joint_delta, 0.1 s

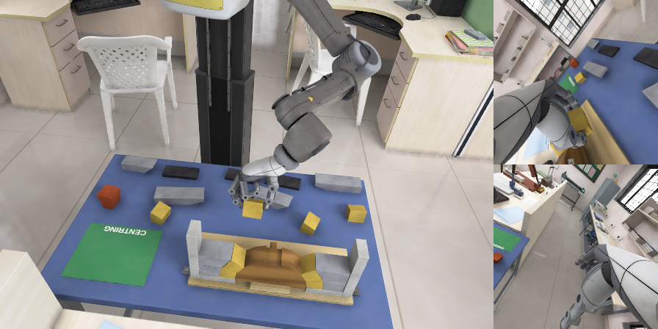R joints 44 106 -33 122 -93 60 -140, 488 -375 496, 0 0 -100, 100 0 0, 104, tips 9 -10 133, 25 112 135, 7 113 135, -11 113 131. L joints 12 54 -16 99 82 -64 -68, 570 410 145, 24 5 -97, -22 98 0, 42, tips 14 -20 134, 26 -79 135, 7 -79 135, -11 -46 60. Torso joints 906. Base. Camera 1141 606 799, -70 -27 -66, -39 92 4

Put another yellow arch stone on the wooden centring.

R500499500500499501500500 L463493521535384573639485t502477495i499512498m500512497r500500500 B500500500
